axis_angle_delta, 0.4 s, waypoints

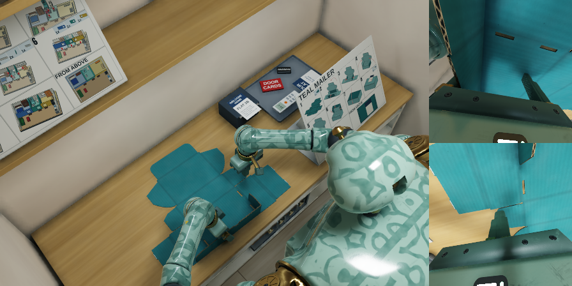R 479 -111 36, 2 3 -100, 6 100 3, 0. L 393 90 18, -4 -32 -95, 100 -5 -3, 99. Base. Camera -65 446 1365, 44 -35 -83, -67 -74 -5

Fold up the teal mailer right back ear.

right position: 1.5 -3.0 -2.7; rotation: -0.98 0.21 0.05 2.8
left position: -0.1 0.1 -1.3; rotation: 0.15 0.99 -0.05 2.7; gripper: 10.0
base: 0.0 0.0 -0.1
